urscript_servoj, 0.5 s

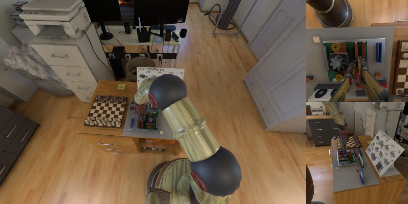R joints -42 22 39 88 0 30 34, 444 368 77, 0 0 -100, -12 99 0, 6. Torso joints 226. Camera 46 210 964, 54 10 -84, 18 -98 0
servoj([-0.7249, 0.3920, 0.6865, 1.5304, 0.0070, 0.5273, 0.5936])
rq_move(244)
set_torso([0.226])

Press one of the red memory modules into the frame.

servoj([-0.7258, 0.4177, 0.6944, 1.5165, 0.0069, 0.5098, 0.5947])
rq_move(255)
